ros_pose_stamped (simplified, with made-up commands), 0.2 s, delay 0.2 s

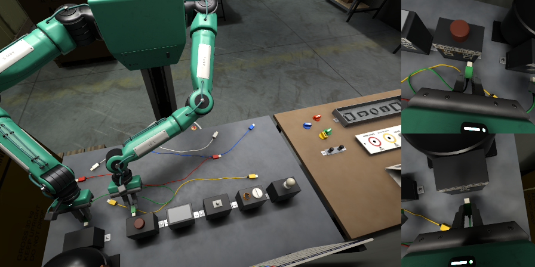R 665 -371 59, 39 0 -92, 1 -100 0, 17. L 667 -192 61, 55 0 -83, 0 -100 0, 17. Base. Camera 921 24 831, -56 14 -82, 25 97 -1
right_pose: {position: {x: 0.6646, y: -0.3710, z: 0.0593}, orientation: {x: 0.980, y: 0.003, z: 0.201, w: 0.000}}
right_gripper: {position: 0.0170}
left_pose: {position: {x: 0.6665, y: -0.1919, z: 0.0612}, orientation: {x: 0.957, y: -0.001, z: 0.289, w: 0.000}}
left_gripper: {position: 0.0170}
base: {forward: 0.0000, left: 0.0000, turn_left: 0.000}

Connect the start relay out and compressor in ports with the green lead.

right_pose: {position: {x: 0.6648, y: -0.3689, z: 0.0597}, orientation: {x: 0.980, y: 0.003, z: 0.201, w: 0.000}}
right_gripper: {position: 0.0004}
left_pose: {position: {x: 0.6669, y: -0.1898, z: 0.0606}, orientation: {x: 0.957, y: 0.000, z: 0.289, w: 0.000}}
left_gripper: {position: 0.0000}
base: {forward: 0.0000, left: 0.0001, turn_left: 0.000}
